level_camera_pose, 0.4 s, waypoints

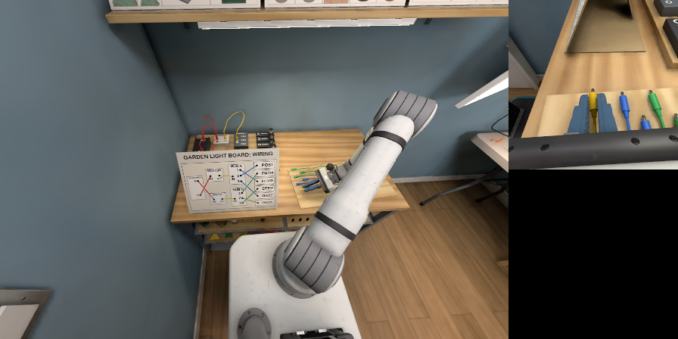R 254 726 421, -82 56 -13, -16 -1 99, 11. Base. Camera 772, 0 80 59, 100 0 0
R563681355418556487484499599011 B500500500

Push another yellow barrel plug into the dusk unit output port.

R583649358432573501473473592000
